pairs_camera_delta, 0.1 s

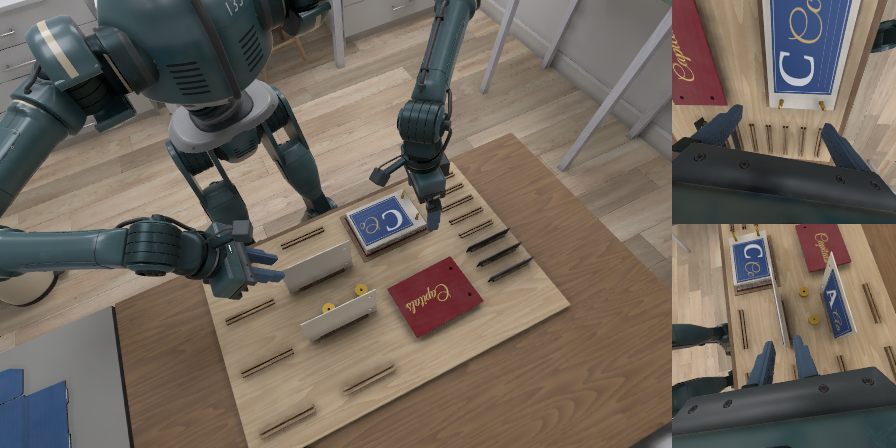R -110 76 624, 60 22 77, 41 74 -53, 26. L 175 -45 727, 20 54 82, -19 -80 57, 110. Base. Camera 700, -8 -50 -86

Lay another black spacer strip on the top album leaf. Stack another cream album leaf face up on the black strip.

R: position x=+0 y=+0 z=+0 | L: position x=+37 y=+11 z=-9 rotation rx=-2.0 ry=+17.3 rz=+10.5 | base forward=+0 left=+0 turn_left=+0.0
